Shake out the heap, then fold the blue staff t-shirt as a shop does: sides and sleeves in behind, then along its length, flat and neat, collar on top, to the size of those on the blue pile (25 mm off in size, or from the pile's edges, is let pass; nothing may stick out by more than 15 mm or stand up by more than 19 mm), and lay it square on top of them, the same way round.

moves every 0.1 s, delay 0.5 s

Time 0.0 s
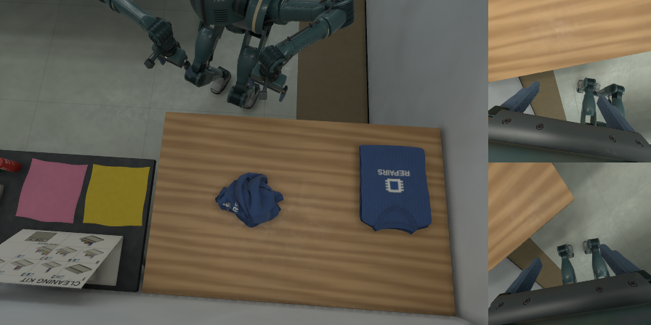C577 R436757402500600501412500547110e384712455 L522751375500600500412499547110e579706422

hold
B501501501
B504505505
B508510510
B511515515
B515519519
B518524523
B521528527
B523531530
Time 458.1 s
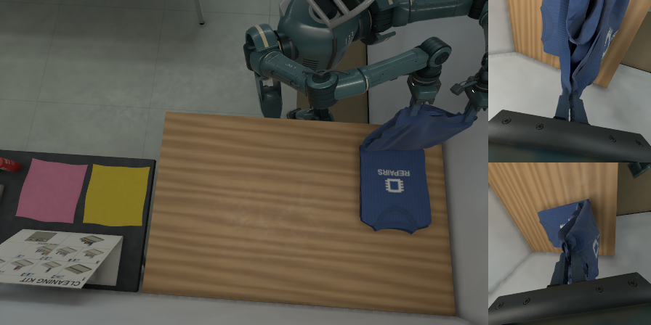C577 R636725342517589458510541591007e555687345 L682728339516589457510542590005e695704429

hold
R500501502 L500501501
R501502504500501499500 L501502501500501500500
R502504506501502499500 L501504502500502499500
R502505508501502498500 L502505502501502499500
R502505509501502498500 L502505502501502499500
R501505509501502498500 L501505502
R501504507 L501504502500501499500
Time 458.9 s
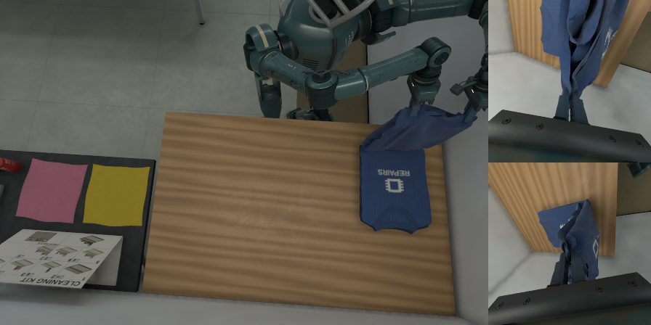C577 R636725342517589458510541591007e555687345 L682728339516589457510541590005e696705429

R502503505500501499500 L501502502500502499500
hold
hold
L500500500
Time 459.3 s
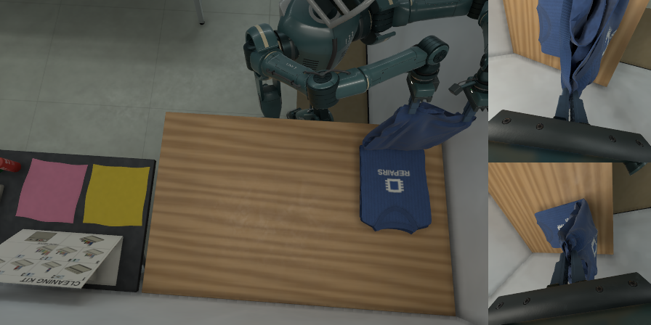C577 R637727344518589458514540591007e556688345 L683730339516589458513541590005e696706430

hold
hold
hold
hold
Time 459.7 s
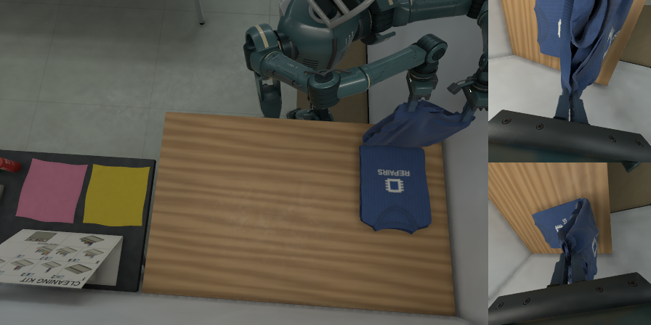C577 R637728347518589458516539591007e557688346 L683731340516589457516540590005e696707431

hold
hold
hold
hold
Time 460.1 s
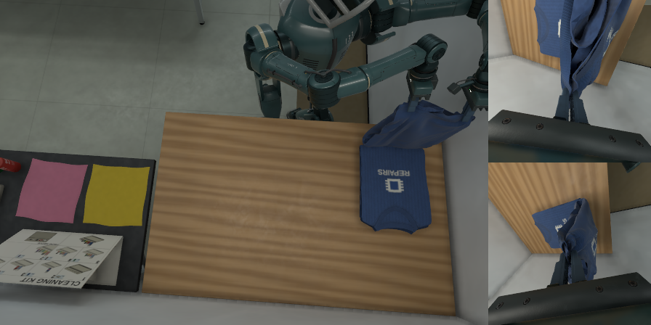C577 R637728347518589458516539591007e557688346 L683731340516589457516540590005e696707431

hold
hold
R500504500 L500503499
R500509500 L500507498
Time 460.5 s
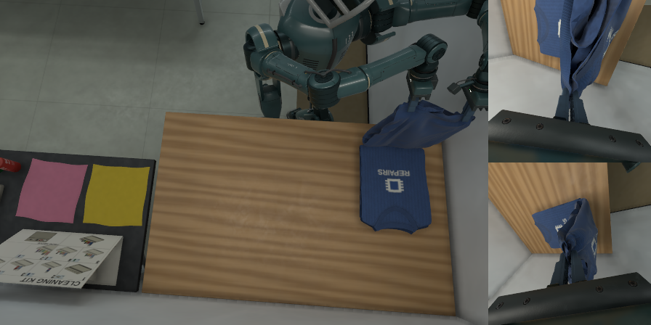C577 R637728347518589458516539591007e557688346 L683731340516589457516540590005e696707431

R500513498 L500511496
R500514496 L500513494
R500513493 L500512492501500501500
R500511491501499500500 L500511490
R499509487501499501500 L499510488500499501500
